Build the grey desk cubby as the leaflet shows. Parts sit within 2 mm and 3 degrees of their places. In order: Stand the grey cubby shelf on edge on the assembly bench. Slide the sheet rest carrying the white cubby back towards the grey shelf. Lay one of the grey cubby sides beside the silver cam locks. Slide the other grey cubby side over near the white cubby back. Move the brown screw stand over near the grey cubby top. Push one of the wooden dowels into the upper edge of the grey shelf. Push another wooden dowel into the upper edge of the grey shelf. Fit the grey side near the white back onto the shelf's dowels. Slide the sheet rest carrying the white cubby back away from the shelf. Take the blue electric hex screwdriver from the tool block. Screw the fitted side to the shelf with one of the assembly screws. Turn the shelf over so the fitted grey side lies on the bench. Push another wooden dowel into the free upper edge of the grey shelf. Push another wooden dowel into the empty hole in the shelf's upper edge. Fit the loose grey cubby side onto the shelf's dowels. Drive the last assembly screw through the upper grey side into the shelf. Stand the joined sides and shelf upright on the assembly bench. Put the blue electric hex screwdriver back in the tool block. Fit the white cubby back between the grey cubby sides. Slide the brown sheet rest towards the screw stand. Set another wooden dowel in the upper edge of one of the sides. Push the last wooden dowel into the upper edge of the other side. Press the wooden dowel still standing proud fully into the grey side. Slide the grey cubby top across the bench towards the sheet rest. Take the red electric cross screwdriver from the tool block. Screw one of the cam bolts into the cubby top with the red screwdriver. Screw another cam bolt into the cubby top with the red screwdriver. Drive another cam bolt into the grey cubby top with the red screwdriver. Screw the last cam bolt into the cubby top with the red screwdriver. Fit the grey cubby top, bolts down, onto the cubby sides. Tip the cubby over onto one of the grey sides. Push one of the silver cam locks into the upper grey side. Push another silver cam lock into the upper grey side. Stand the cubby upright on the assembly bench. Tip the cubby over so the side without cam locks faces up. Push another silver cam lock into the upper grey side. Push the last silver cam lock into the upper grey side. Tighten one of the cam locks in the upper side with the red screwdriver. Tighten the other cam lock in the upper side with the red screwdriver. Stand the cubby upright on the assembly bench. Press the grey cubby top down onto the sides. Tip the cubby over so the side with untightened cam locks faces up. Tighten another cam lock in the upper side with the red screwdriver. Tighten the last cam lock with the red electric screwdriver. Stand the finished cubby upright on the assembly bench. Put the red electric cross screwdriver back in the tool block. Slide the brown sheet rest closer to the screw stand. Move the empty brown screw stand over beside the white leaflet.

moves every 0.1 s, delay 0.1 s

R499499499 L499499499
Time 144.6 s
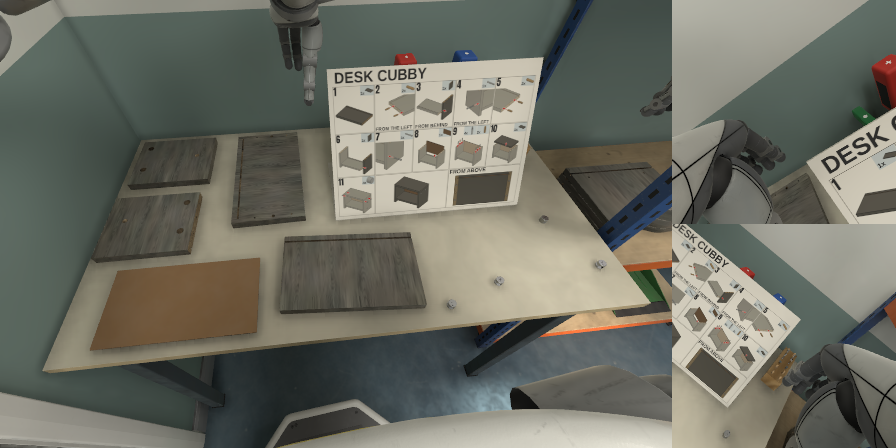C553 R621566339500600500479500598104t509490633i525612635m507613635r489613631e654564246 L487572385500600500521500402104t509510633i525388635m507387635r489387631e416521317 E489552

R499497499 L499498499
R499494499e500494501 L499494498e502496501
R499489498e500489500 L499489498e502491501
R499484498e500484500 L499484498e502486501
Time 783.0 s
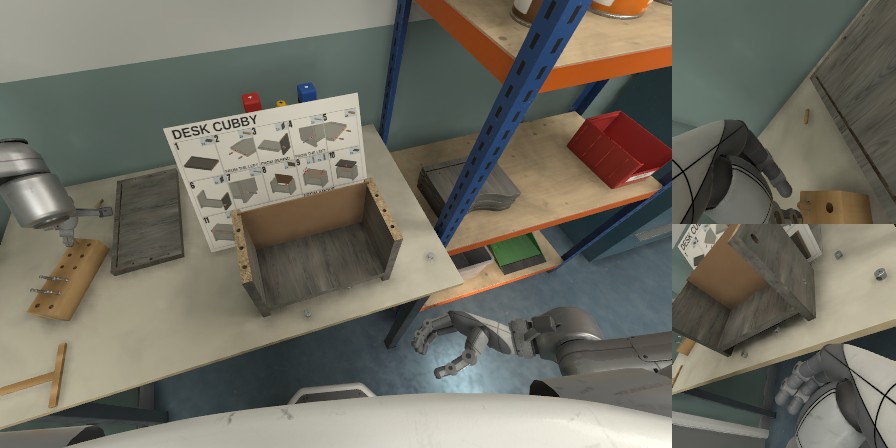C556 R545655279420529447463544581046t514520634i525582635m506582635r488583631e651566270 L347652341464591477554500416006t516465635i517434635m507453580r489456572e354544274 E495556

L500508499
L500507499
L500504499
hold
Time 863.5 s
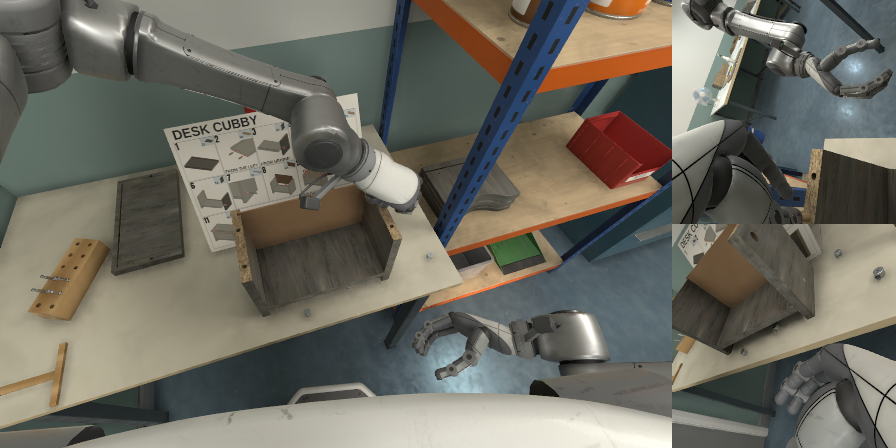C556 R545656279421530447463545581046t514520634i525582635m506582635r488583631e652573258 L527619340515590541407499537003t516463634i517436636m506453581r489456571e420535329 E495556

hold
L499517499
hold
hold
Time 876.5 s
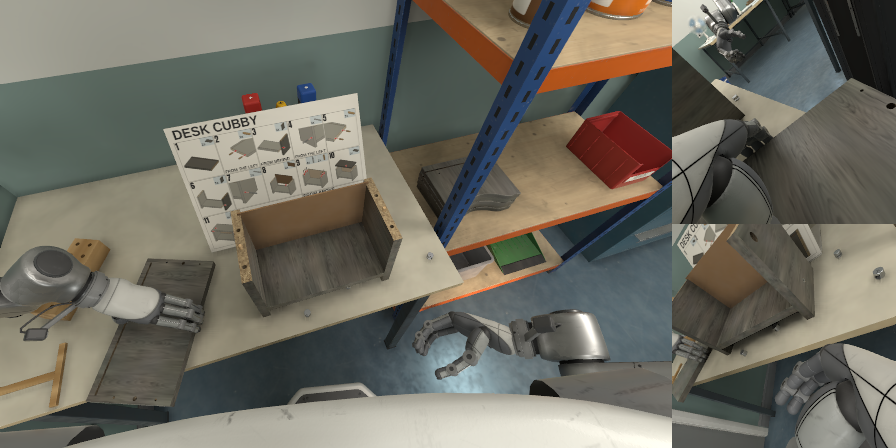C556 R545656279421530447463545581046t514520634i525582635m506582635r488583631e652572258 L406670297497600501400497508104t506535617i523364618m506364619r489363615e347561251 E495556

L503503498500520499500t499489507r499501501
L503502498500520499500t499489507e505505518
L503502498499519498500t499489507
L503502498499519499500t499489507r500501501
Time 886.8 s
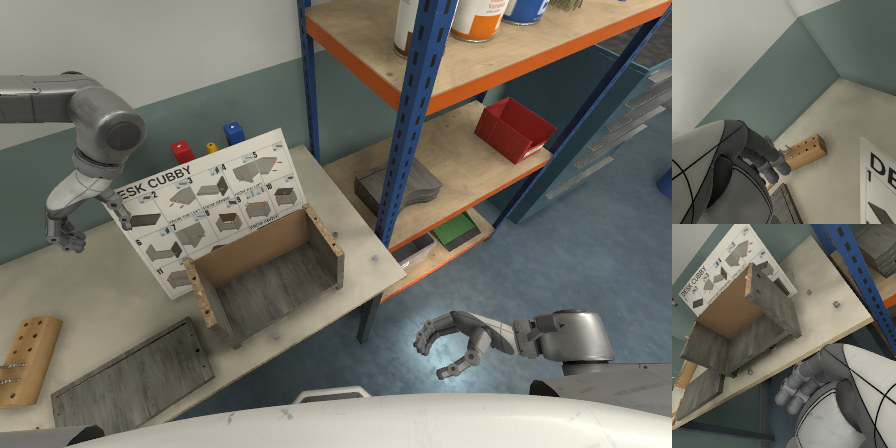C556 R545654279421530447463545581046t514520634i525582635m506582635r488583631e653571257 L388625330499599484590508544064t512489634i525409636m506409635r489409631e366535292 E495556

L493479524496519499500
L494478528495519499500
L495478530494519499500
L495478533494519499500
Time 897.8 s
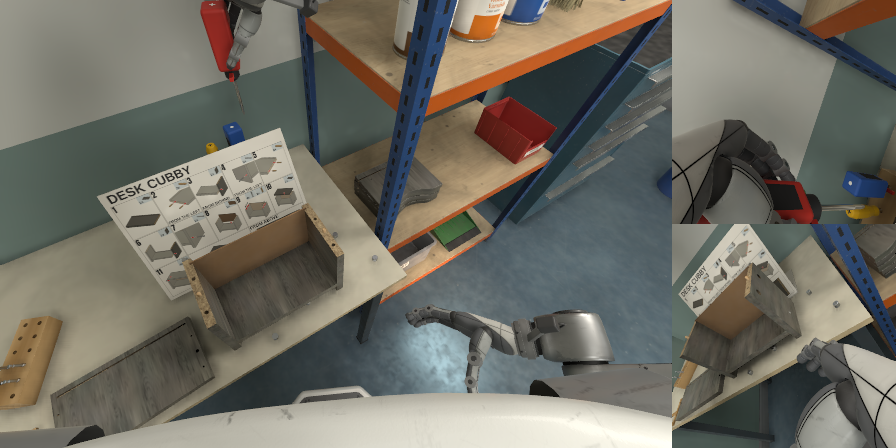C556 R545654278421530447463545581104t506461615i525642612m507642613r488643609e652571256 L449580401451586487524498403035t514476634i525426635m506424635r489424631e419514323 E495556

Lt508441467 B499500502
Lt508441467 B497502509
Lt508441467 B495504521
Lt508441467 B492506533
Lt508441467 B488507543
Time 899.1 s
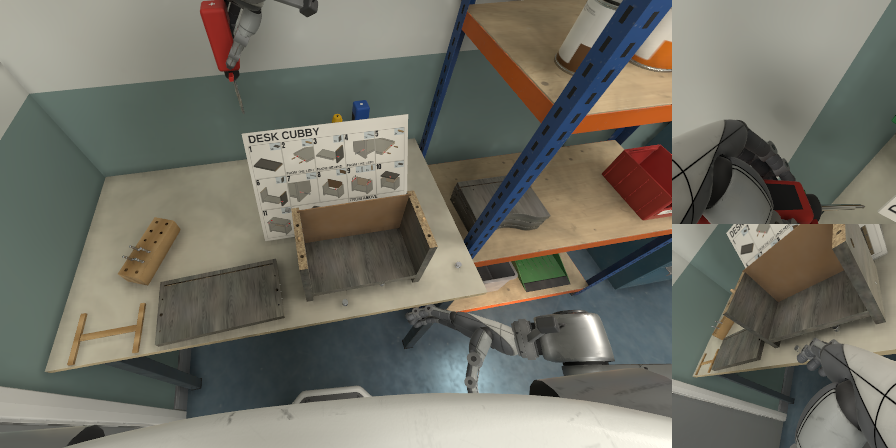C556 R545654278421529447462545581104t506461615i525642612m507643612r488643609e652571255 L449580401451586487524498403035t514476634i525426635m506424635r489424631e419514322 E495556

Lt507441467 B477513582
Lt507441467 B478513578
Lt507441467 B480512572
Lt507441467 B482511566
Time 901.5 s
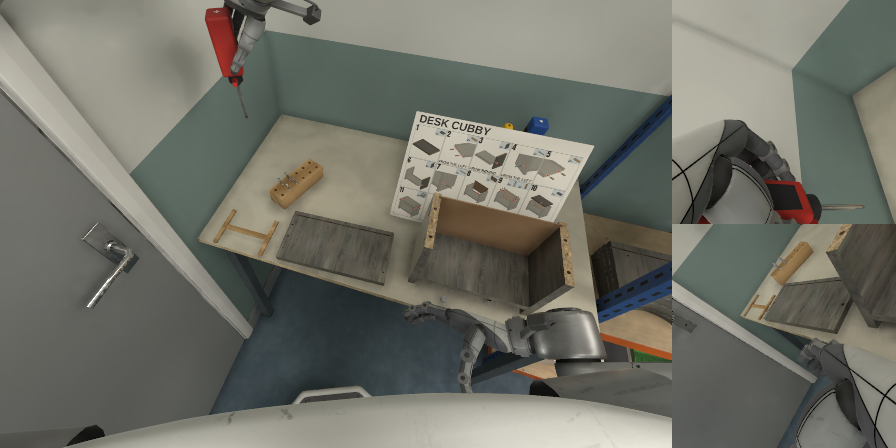C556 R542656281421534449466545583104t506461615i525642612m507643612r488643609e652575256 L451585402451586486524498403035t514476634i525426635m506424635r489424631e421517325 E495556

R466516532508507484500 L517552502t507441467
R467514532508507483500 L517553501500500501500t507441467
R469511531509506483500e474542522 L517552500501501501500t507441467i496535484
R471508530509505483500 L517551500502501500500t507441467
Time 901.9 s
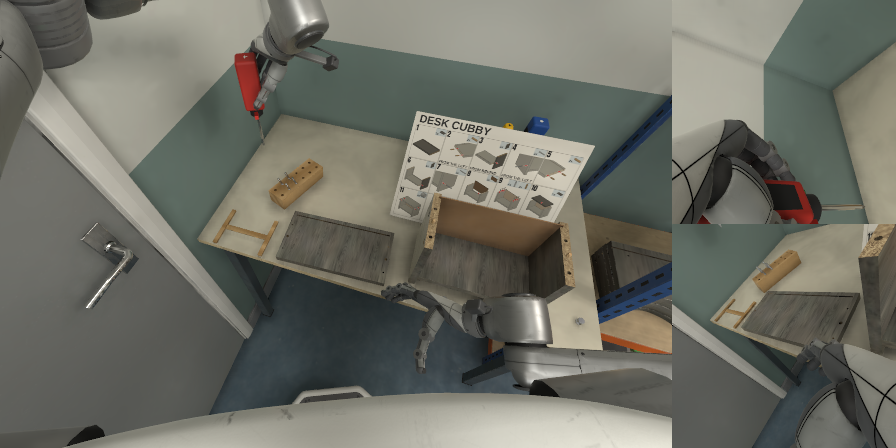C556 R529664294426554460483542589104t506461615i525642612m507643612r488643608e644593258 L457606402450585483525495403035t514476634i525426635m506424635r489424631e430530329 E495556

R474506530509504483500 L517546501502502499500t507441467
R475506530509504483500 L514540501502502498500t507441467
R476506530509503482500 L511531500503502498500t507441467i494534485r500510497
R477506531509503482500 L508523499502502498500t507441467
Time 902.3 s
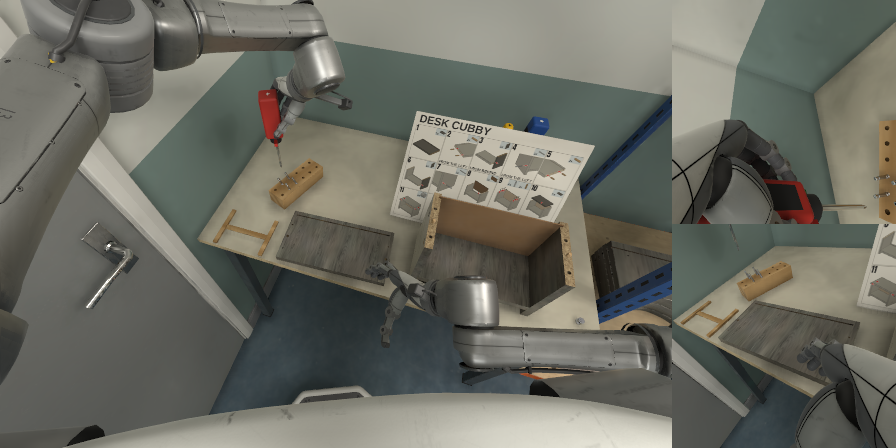C556 R518668308439574473498533594104t506461615i525642612m507643612r488643608e632607269 L465626404450585485523497403035t514476634i527426635m507424635r489423631e439543331 E495556

R479505534508503482500e458519542 L505512498t507441467
R482506537507504482500e457514543 L501504498t507441467
R485505542507504482500e456508543 L500499499501500500500t507441467
R487506545506504482500e456504542 Lt507441467
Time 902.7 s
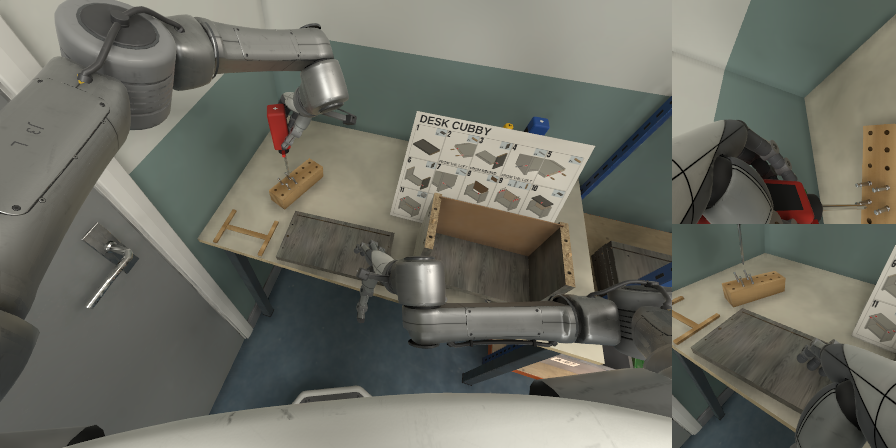C556 R511671323458589484509522597104t506461615i525642612m507643612r488643608e615616285 L467633404451586487521498402035t514476634i527426635m507424635r490423631e441548331 E495556

R489505547505504482500e456500541 Lt507441467
R490505546504505482500e456498537 L499497498t507441467
R491505542504504483500e458497532 Lt508441467i494535485
R492504537504503486500e463496526 Lt508441467
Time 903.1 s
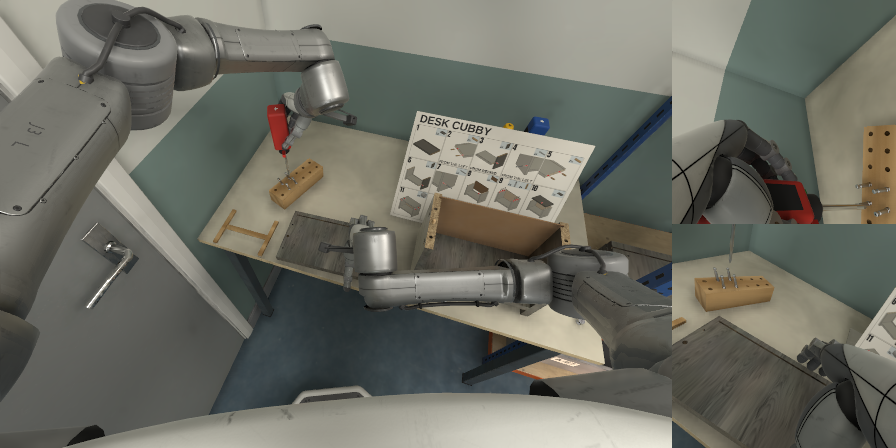C556 R507675342481598492519511597104t506461615i525642612m507643612r488643608e598617300 L467634404451586488521498402035t514476634i527426635m507424635r490423631e441548330 E495556

R494503529504503489500e471496520 Lt508441467i495535484
R496502522503503492500 Lt508441467r500509498
R498502512502501495500 Lt508441467
R499500504 Lt508441467
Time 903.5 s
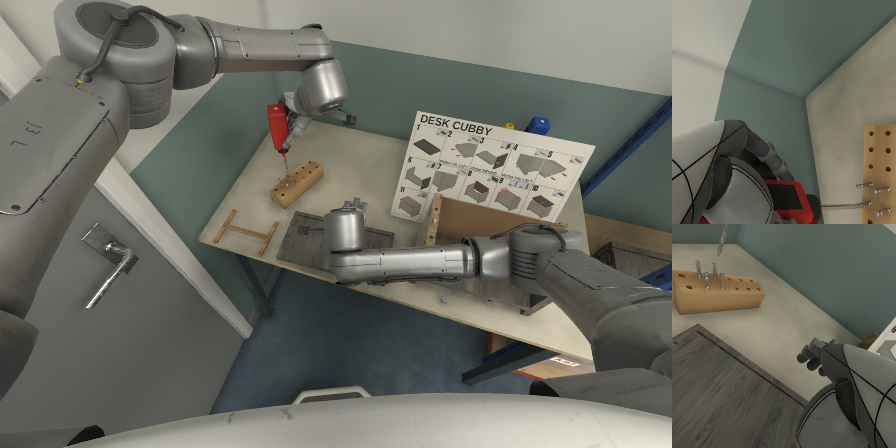C556 R505676355498600497525503597104t506461615i525642612m507643612r488643608e586615309 L468633404451586488521498402035t514476634i524425635m506424635r489424631e441548330 E495556

Lt507441467
Lt507441467
Lt507441467
R499499499 L498498499t507441467
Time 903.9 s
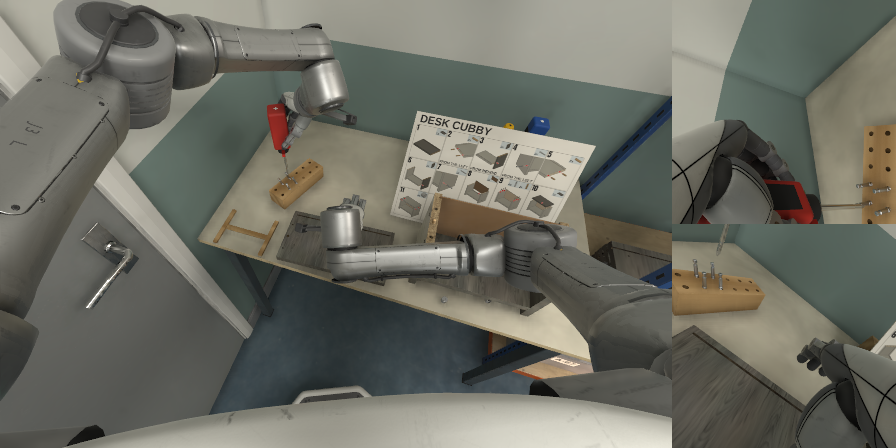C556 R505677357499600498525502597104t506461615i525642612m507643612r488643608e584615309 L467633404451586488521498402035t514476634i524425635m506424635r489424631e441547330 E495556

R497499501 L497498500t507441467 B499498500
R495499502 L495498501t507441467 B497496500
R493499503 L493498502t507441467 B495493500
R492499503 L492497503t507441467 B494492500
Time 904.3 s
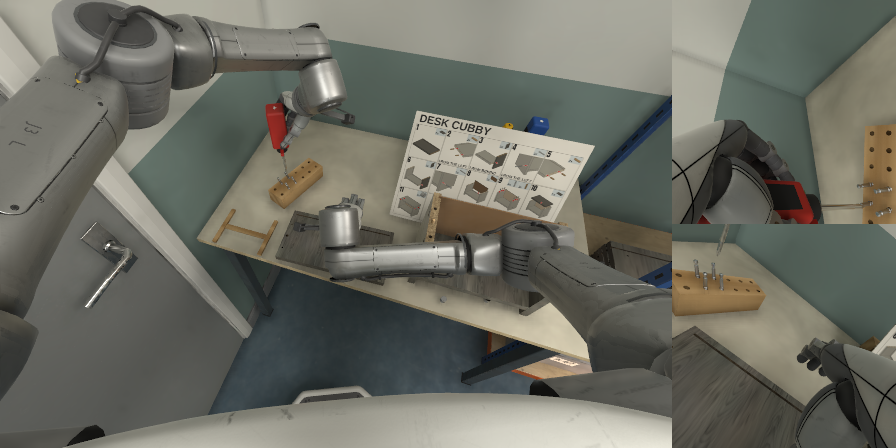C556 R504677358499600498525502597104t506461615i525642612m507643612r488643608e584615309 L466633404451586488521498402035t514476634i524425635m506424635r489424631e441548330 E495556

R490498504 L490497504t507441467 B493490500
R488498506 L489498506t507441467 B492489500
R487499508 L487499507t507441467 B491488500
R486499507 L487498506t507441467 B491488500
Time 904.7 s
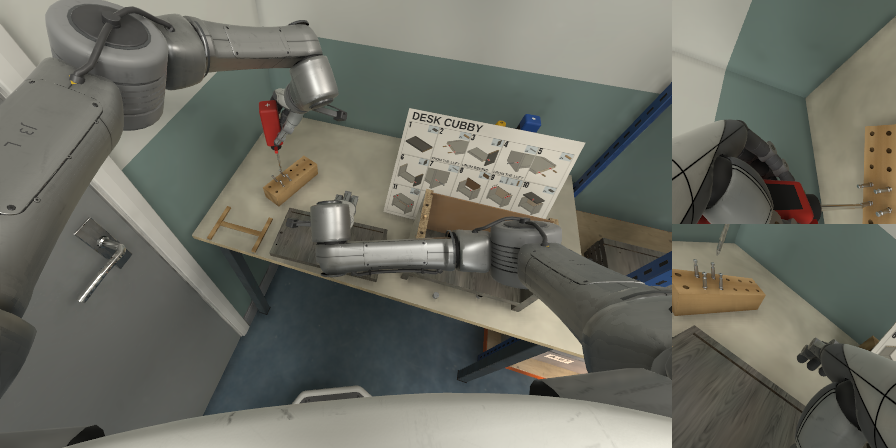C556 R499677360499600498525502597104t506461615i525642612m507643612r488643608e579615311 L462633407451586488521498402035t514476634i524425635m506424635r489424631e438548331 E495556

R487499507 L486498506t507441467 B491487500
R486498507 L486498507t507441467 B490487500
R487499508e483495508 L486498507t507441467 B490487500
R487499507 L487497506t507441467 B491488499
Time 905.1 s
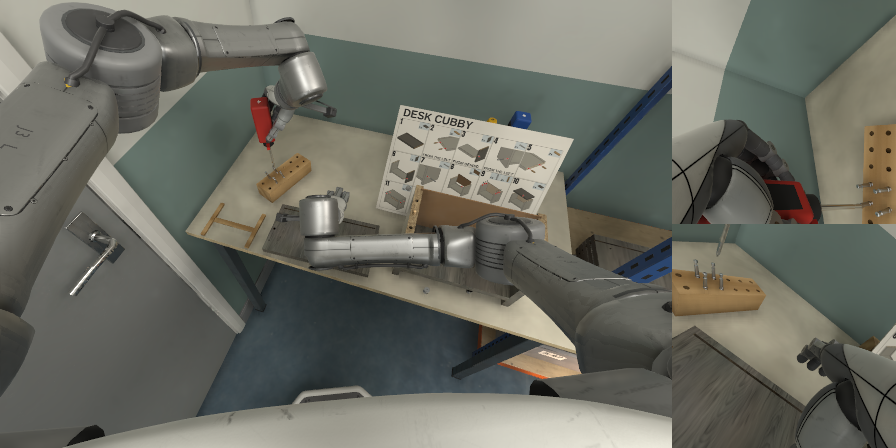C556 R494677364499600498525502597104t506461615i525642612m507643612r488643608e572615313 L456634411451586488521498402035t514476634i524425635m506424635r489424631e436549331 E495556

R487498506 L488497505t507441467 B492488499
R488499506 L488498506t507441467 B492489500
R490499505 L490498505t507441467 B493491501
R493499503 L493498503t507441467 B494493500
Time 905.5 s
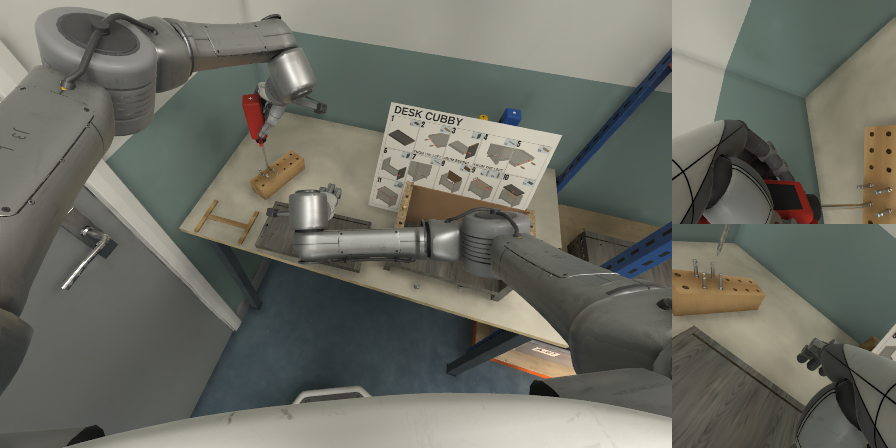C556 R488677367499600498525502597104t506461615i525642612m507643612r488643608e567614315 L451633414451586488521498402035t514476634i524425635m506424635r489424631e435550330 E495556

R494498502 L494498501t507441467 B496494500
R496499501 L496498500t507441467 B497496500
R498499500 Lt507441467
Lt507441467
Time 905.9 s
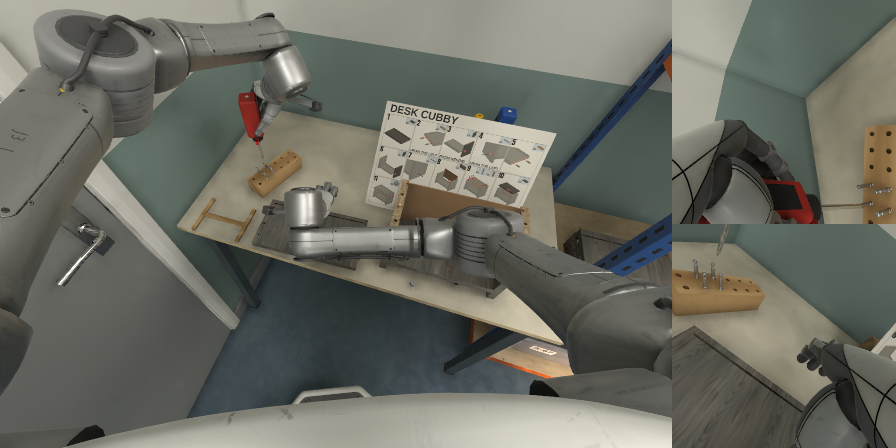C556 R486677368499600498525502597104t506461615i525642612m507643612r488643608e564614315 L449633415451586488521498402035t514476634i524425635m506424635r489424631e434550330 E495556

L499498498t507441467
Lt506441467
Lt506441467
Lt506441467
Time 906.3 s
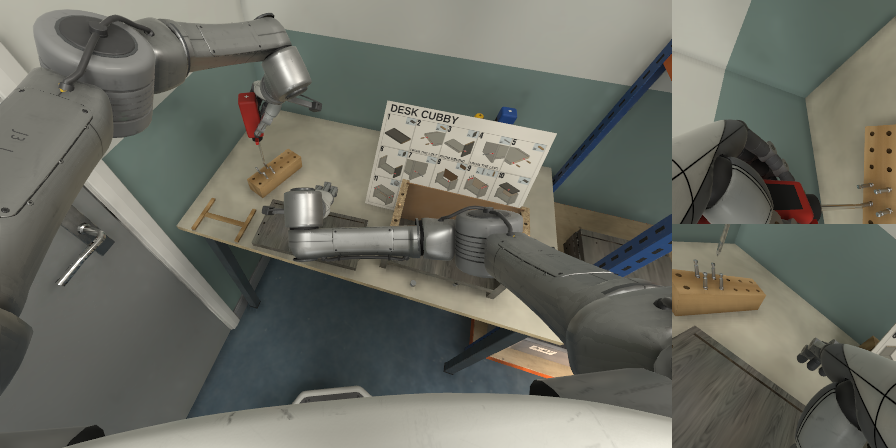C556 R486677368499600498525502597104t506461615i525642612m507643612r488643608e565614315 L449634415451586488521498402035t514476634i524425635m506424635r489424631e435550330 E495556

Lt506441467
Lt506441467
Lt506441467
Lt506441467
Lt506441467
Re497504496 Lt506441467
Re494515486 Lt506441467
Re490525476 Lt506441467
Re487528471 Lt506441467
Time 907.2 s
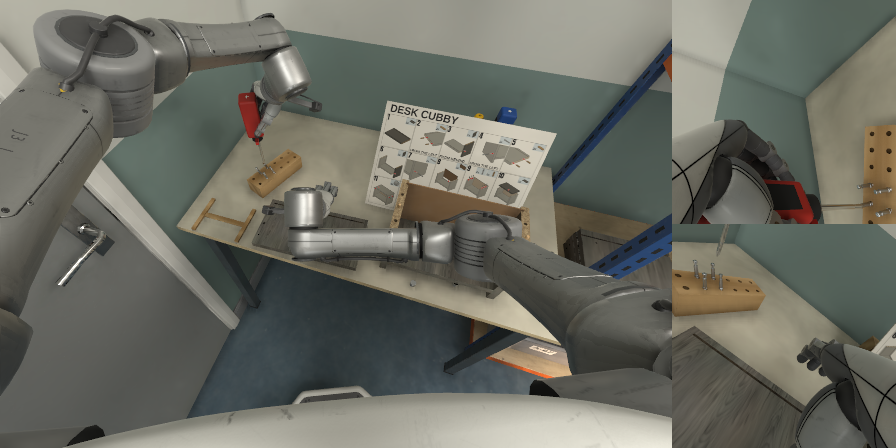C556 R486677368499600498525502597104t506461615i525642612m507643612r488643608e564616313 L449634415451586488521498402035t514476634i524425635m506424635r489424631e435550330 E495556

Re484526470 Lt506441467
Re484520475 Lt506441467
Lt506441467
Lt506441467
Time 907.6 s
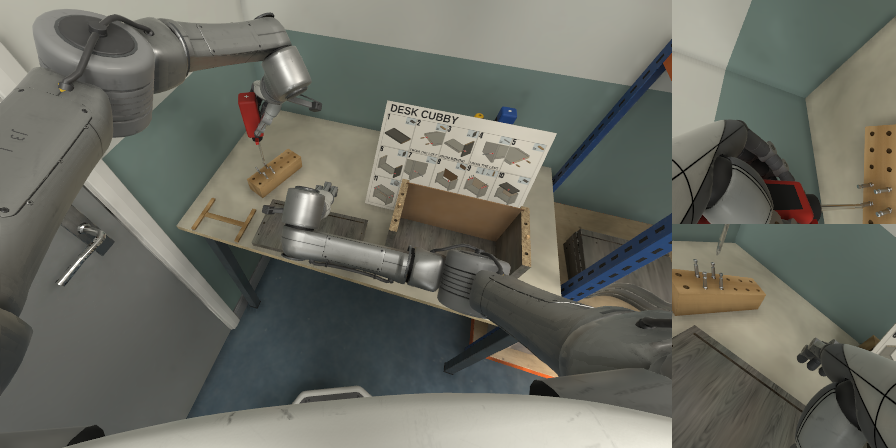C556 R487677368499600498525503597104t506461615i525642612m507643612r488643608e559627301 L449633415451586488521498402035t514476634i524425635m506424635r489424631e435550330 E495556

Lt506441467
Lt506441467
Lt506441467
R498505499 Lt506441467
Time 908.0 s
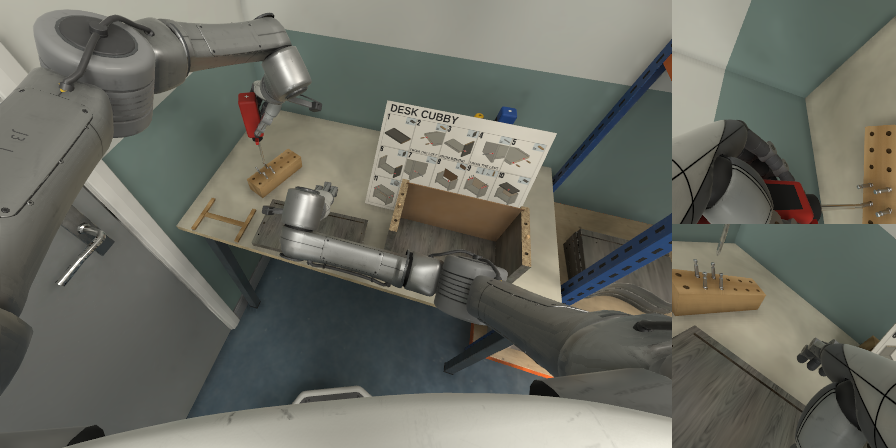C556 R486677368499600498525502597104t506461615i525642612m507643612r488643608e558627300 L449634415451586488521498402035t514476634i524425635m506424635r489424631e435550330 E495556

R495516499 Lt506441467
R493522499500501500500 Lt506441467
R494521499 Lt506441467
R496517499 Lt506441467
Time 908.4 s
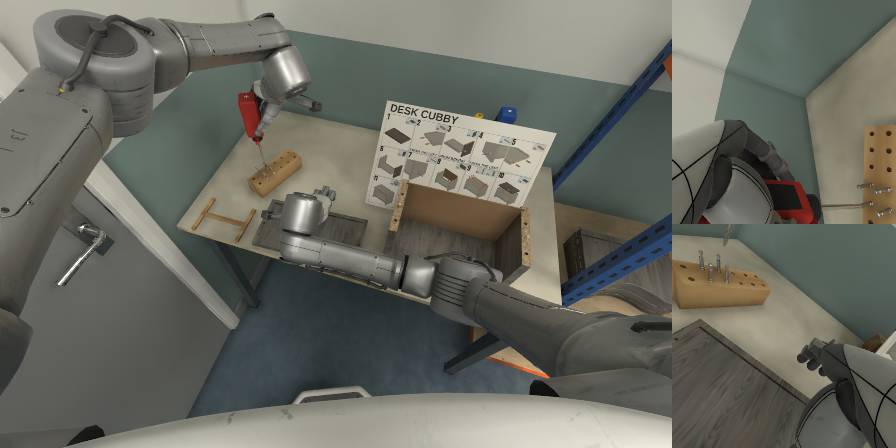C556 R485682368499600498525502597104t506461615i525642612m507643612r488643608e556628299 L449633415451586488521498402035t514476634i524425635m506424635r489424631e435550330 E495556

R498514499501500500500 Lt506441467
R499511499 Lt506441467
R501511499 Lt505441467
R501508499 Lt505441467
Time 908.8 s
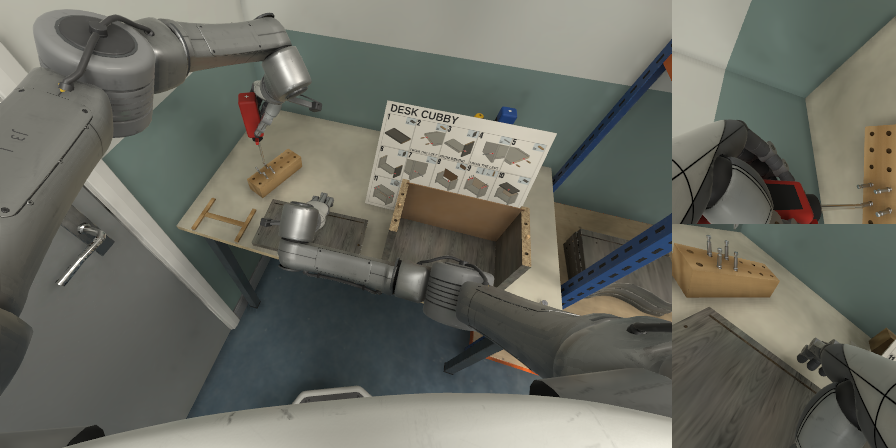C556 R484689368500600498526502597104t506461615i525642612m507643612r488643608e553629298 L449633415451586488521498402035t514476634i524425635m506424635r489424631e435550330 E495556

R501504499 Lt505441467
Lt505441467
Lt505441467
Lt505441467
Rt500501501i500496504m500496504r500496504 Lt505441467
Rt501505503i500493507m500493507r500493507 Lt505441467
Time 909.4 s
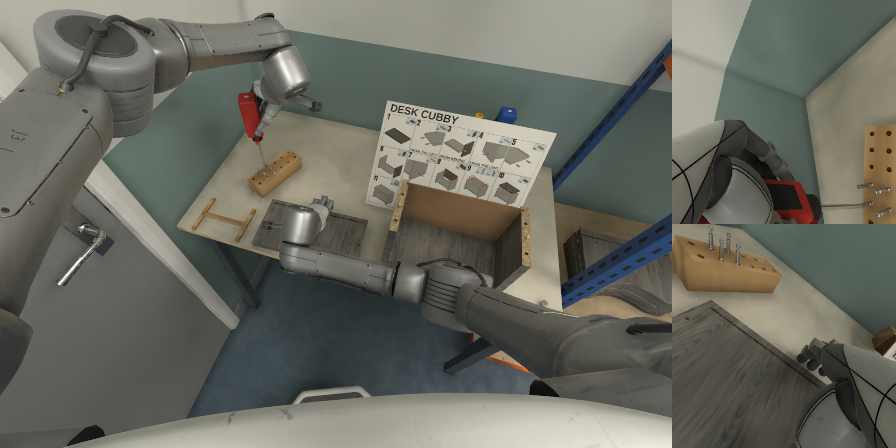C556 R484692368499600498526502597104t506461615i525642612m507643612r488643608e553629297 L449633415451586488521498402035t514476634i524425635m506424635r489424631e435550330 E495556

Rt501508507i500490509m500490509r500490509 Lt505441467
Rt500499500i500494505m500495505r500495505 Lt505441467
Rt500503502i500498501m500500499r500499500 Lt505441467
Rt499505503i500498500m500501498r500499500 Lt505441467
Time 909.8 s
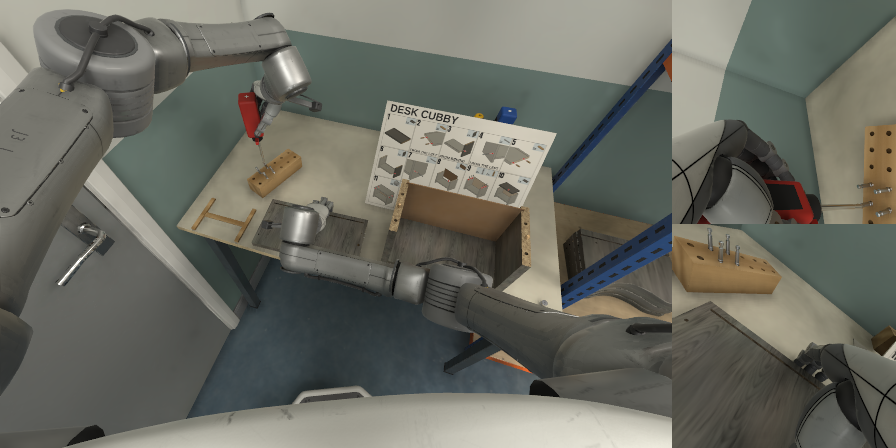C556 R484691369499600499526501597104t506462617i525636619m507636620r488636616e553629297 L449633415451586488521498402035t514476634i524425635m506424635r489424631e435550330 E495556

Rt500507504i500499500 Lt505441468
Rt500507504m500499500r500501500 Lt505441468
Rt499506504 Lt505441468
Rt499505503r500499500 Lt505441468
Rt499505503i499497501 Lt505441468
R500501499t499505503r500498501 Lt505441468
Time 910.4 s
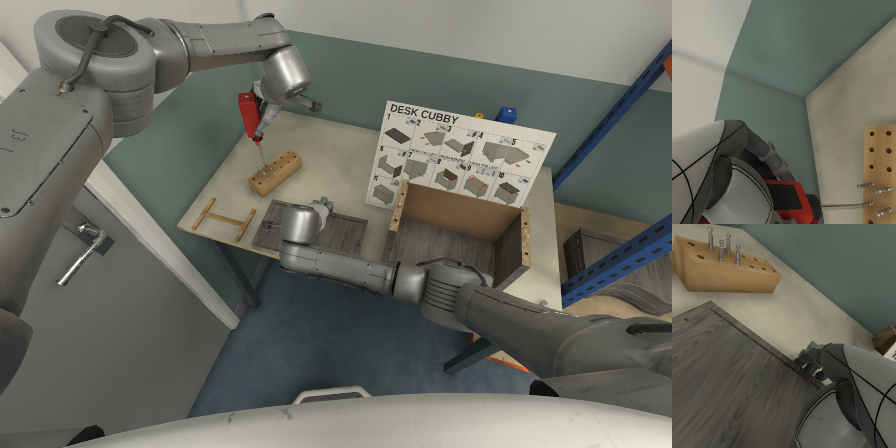C556 R484691369499600498526502597104t506464617i525637617m507637618r488637615e553629297 L449633415451586488521498402035t514476634i524426635m506424635r489424631e435550330 E495556

R500502499t499505503m500498501r500499500 Lt505441468
Rt499505503i500498502 Lt505441468
R501502498t499504503 Lt505441468
Rt499504503 Lt505441468
Rt499504503 Lt505441468
Rt499505503 Lt505441468
Rt499505504i500498501 L497501496501500499500t505441468i497535485m499520493
Rt499505504 L492508491503499496500t505441468
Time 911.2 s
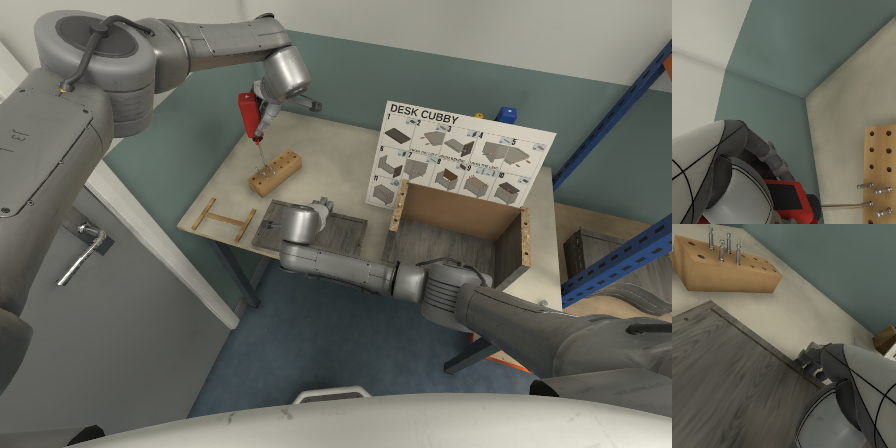C556 R483692369499600498526502597104t506463616i525637618m506637618r488636614e552629297 L449634415451586488521498402035t514476634i524425635m506424635r489424631e435550330 E495556

Rt499505504 L488512488504499494500t504441468
Rt499505504 L488511488503499494500t505441467i495534485
Rt499506503i500499500 L492507492502499495500t505441467m500520492
Rt499506503 L497503496t505441467
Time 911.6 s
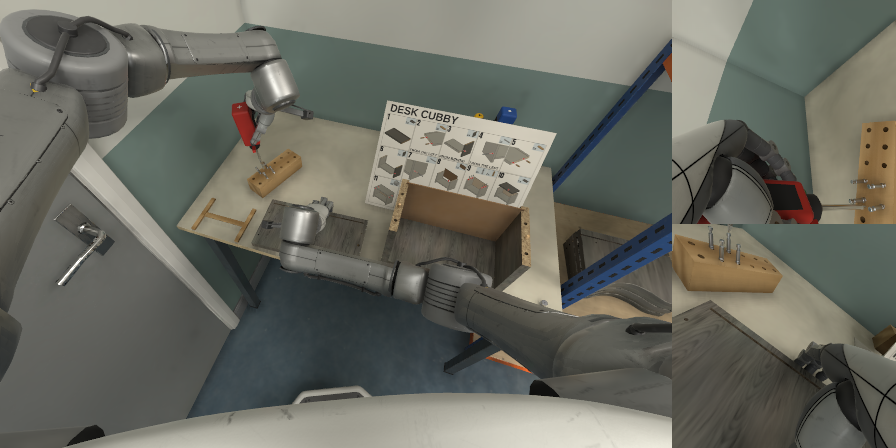C556 R484692369499600498526502597104t506463616i525636618m507637618r488636614e553629297 L445638412457590491522501402035t514476634i527426635m506424636r490423631e426550329 E495556

R501502499t499506503 L501500498t505441467
Rt499505503 Lt505441467i493533486
Rt499504503 Lt505441467
Rt499504503r500499501 Lt505441467i494533485
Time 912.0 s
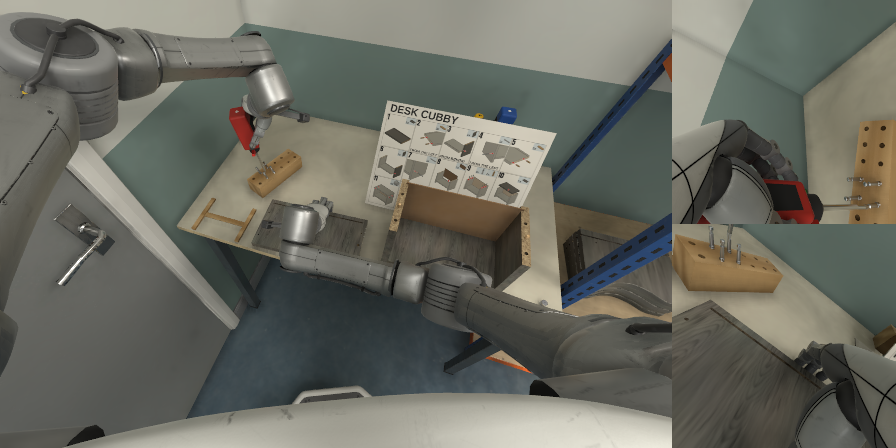C556 R483692369499600498525503597104t506463616i525637617m507637618r488636614e552629298 L445640411459591492523501403035t514476634i528426635m508424636r490423632e424550329 E495556

Rt499505503 Lt505441467i496535484
Rt499505504 Lt505441467r500510497
Rt499505504r500498501 Lt505441467
Rt498505503 Lt505441467i496535485
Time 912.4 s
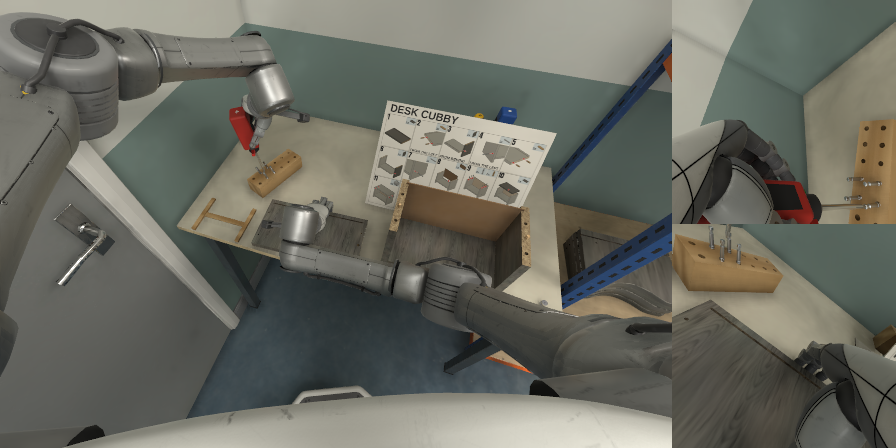C556 R483692369499600498526502597104t506463616i525637617m507637618r488636615e552629298 L445640411459591492523501403035t514476634i525426635m507424636r489423632e424550329 E495556

Rt499505504 L501498499t505441467
Rt499505504 Lt505441467
Rt498505504 Lt505441467
Rt499506503 Lt505441467
Rt499506503 Lt505441467
Rt499506503 L501498498501501501500t505441467
Rt498505503 L501499498t505441467
Rt498505503 L501500498t505441467
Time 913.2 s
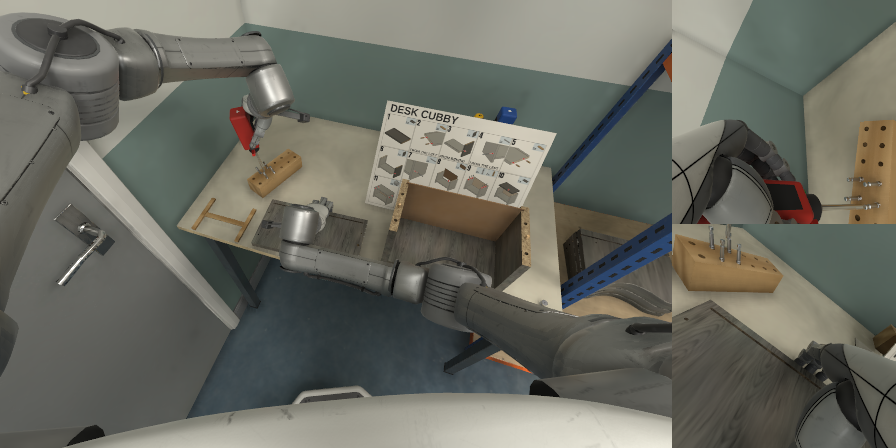C556 R483692369499600498525503597104t506463616i525637617m507636618r488636615e552629298 L445640411459591492522502403035t514476634i525426635m507424636r490424631e425550329 E495556

Rt498504503 L501500499500500501500t505441467
Rt498504503 L501500499t505441467
Rt498505503 L501500499t505441467
Rt498505503 L501500498t505441467
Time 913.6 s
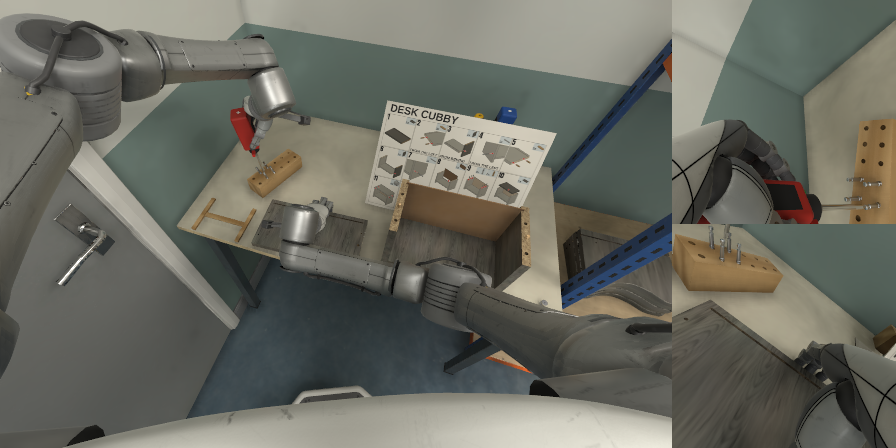C556 R483692369499600498526503597104t506462616i525637617m507636618r488636615e552629298 L445641411458590493522503402035t514476634i525426635m507424636r490424631e425551329 E495556

Rt498505504 L501500498t505441467
Rt498505503 Lt505441467
Rt498505503 L501501499t505441467
Rt498505503 L501502499t505441467
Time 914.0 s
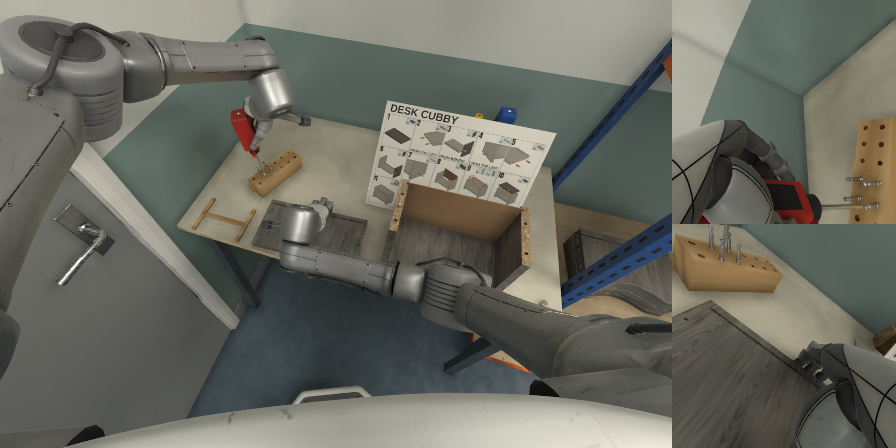C556 R483692369499600498526502597104t506462616i525637617m507636618r488636615e552629298 L445641411458590493522503402035t514476634i525426635m507424636r489424631e425551329 E495556

Rt498505503 Lt505441467
Rt498505503 Lt505441468r500509498
Rt498505503 L500502499t505441468
Rt498505503 Lt505441468
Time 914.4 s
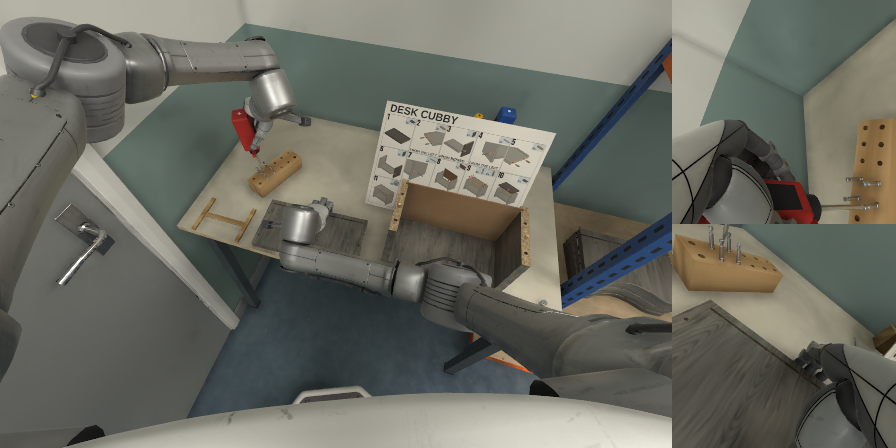C556 R483692369499600498526502597104t506462616i525637617m507636618r488636615e552629298 L445641412458590493522503402035t514476634i525426635m507425636r489424631e426552329 E495556

Rt498505503 Lt505441467
Rt498505503 Lt505441467
Rt498505503 Lt505441468
Rt498505503 Lt505441468
